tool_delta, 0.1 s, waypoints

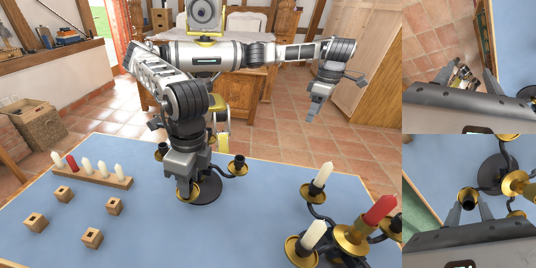R -23 343 278, 0 100 0, 35 0 94, 38. L 395 323 569, 0 100 0, -67 0 -74, 67. Base. Camera 488, 1 59 81, 100 -1 0

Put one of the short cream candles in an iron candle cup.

R500500480500500500500 L500500499500500501500 B500500500
